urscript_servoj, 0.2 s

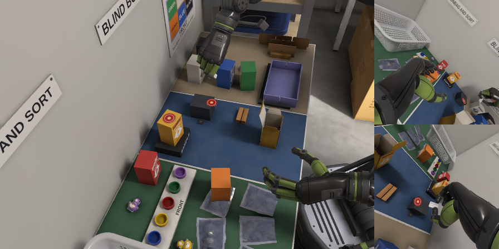R joints 103 43 -105 75 114 -48 -45, 627 -209 162, 26 -10 -96, 43 90 2, 6, tips 18 29 107, 19 57 108, 7 44 68, -10 42 60, -21 40 54. L joints 19 47 -18 126 34 -45 108, 519 157 190, 43 -87 -24, -88 -47 9, 72, tips 15 -4 124, 21 -90 126, 4 -90 125, -12 -91 122, -27 -93 108. Torso joints 353. Base. Camera 731 528 789, -1 -66 -75, -99 10 -7
servoj([1.8022, 0.7501, -1.8239, 1.3047, 1.9820, -0.8371, -0.7777]) # right
rq_move(238) # right
set_thumb([0.018, 0.029, 0.107]) # right
set_index([0.019, 0.057, 0.108]) # right
set_middle([0.007, 0.044, 0.068]) # right
set_ring([-0.010, 0.042, 0.060]) # right
set_little([-0.021, 0.040, 0.054]) # right
servoj([0.3394, 0.8196, -0.3209, 2.1966, 0.5981, -0.7796, 1.8864]) # left
rq_move(64) # left
set_thumb([0.015, -0.004, 0.124]) # left
set_index([0.021, -0.090, 0.126]) # left
set_middle([0.004, -0.090, 0.125]) # left
set_ring([-0.012, -0.091, 0.122]) # left
set_little([-0.027, -0.093, 0.108]) # left
set_torso([0.353])
set_base([0.000, 0.000, 0.0000])

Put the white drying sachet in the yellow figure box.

servoj([1.8626, 0.7763, -1.8142, 1.4508, 1.9848, -0.8572, -0.7642]) # right
rq_move(255) # right
set_thumb([0.017, 0.031, 0.106]) # right
set_index([0.019, 0.053, 0.106]) # right
set_middle([0.007, 0.044, 0.066]) # right
set_ring([-0.010, 0.042, 0.058]) # right
servoj([0.4008, 0.8772, -0.4376, 2.1200, 0.7619, -0.6192, 1.7162]) # left
set_thumb([0.015, -0.003, 0.124]) # left
set_index([0.021, -0.090, 0.125]) # left
set_ring([-0.013, -0.091, 0.122]) # left
set_base([0.000, 0.000, -0.0002])
